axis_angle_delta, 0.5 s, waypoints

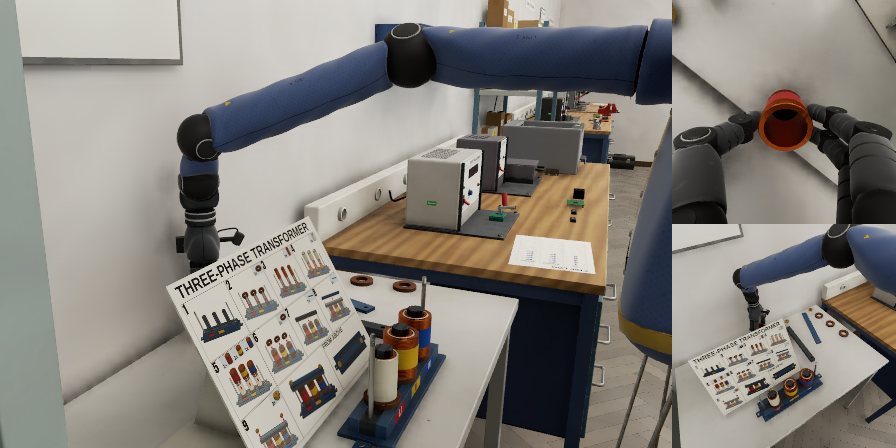R 941 119 63, 0 0 -100, -78 63 0, 50, tips 0 -37 176, 15 36 178, -15 35 178. Base. Camera 64 910 551, 55 -79 -26, -82 -57 1

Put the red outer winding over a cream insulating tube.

position: -0.2 0.0 11.7; gripper: 3.5; thumb: 0.0 1.9 -0.5; index: 0.0 -1.5 -0.3; middle: 0.0 -1.5 -0.4
base: 0.0 0.0 0.0
